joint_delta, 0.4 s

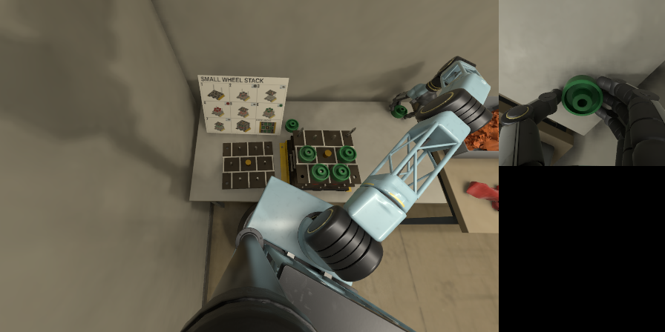R joints 20 79 10 34 -10 68 -74, 961 -278 31, 1 1 -100, 50 86 1, 68, tips 0 -46 176, 30 34 177, 0 46 178, -30 36 177. Torso joints 565. Base. Camera -12 227 868, 29 15 -94, 45 -89 0

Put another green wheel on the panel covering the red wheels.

R501459500551501491509485t500523495i500491499m500480498r500488498 B500500500
